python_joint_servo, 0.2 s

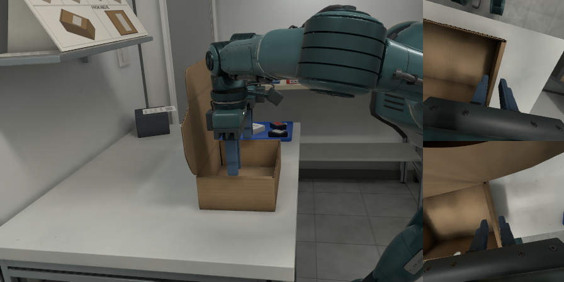R joints 97 21 -87 95 -83 94 -107, 445 -39 95, 1 1 -100, 2 -100 -1, 22. L joints 115 45 -109 106 -73 84 -121, 440 190 97, 0 0 -100, -2 100 0, 22. Torso joints 382. Base. Camera 298 901 387, 24 -92 -31, -97 -23 -8
right.servo_j([1.698, 0.372, -1.522, 1.660, -1.450, 1.645, -1.870])
right.gripper.move(0.022)
left.servo_j([2.009, 0.778, -1.911, 1.853, -1.276, 1.464, -2.120])
left.gripper.move(0.022)
torso.move(0.382)
base.move(0.000, 0.000, 0.000)

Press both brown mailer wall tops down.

right.servo_j([1.702, 0.369, -1.522, 1.660, -1.455, 1.646, -1.868])
right.gripper.move(0.000)
left.servo_j([2.009, 0.776, -1.909, 1.852, -1.275, 1.465, -2.119])
left.gripper.move(0.000)
